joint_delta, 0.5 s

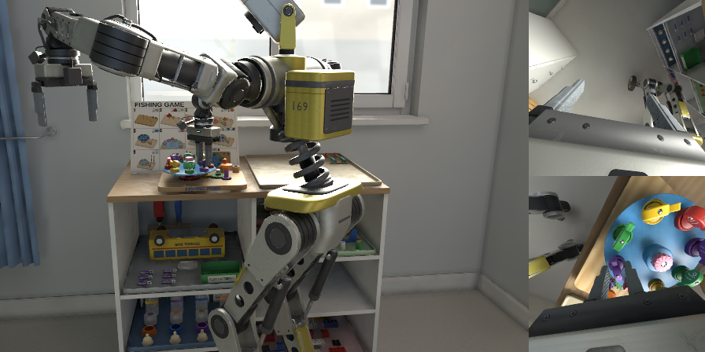R joints 76 27 -87 96 -102 87 -24, 438 -77 851, 0 1 -100, 100 5 0, 27. L joints 30 105 -16 108 107 -100 13, 310 465 1060, 0 0 -100, 0 -100 0, 110. Torso joints 386. Base. Camera -706 1015 1197, 61 -76 -24, -78 -63 1

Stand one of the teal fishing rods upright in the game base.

R535604541590543547593500 L500500501500500500501500 B500500500
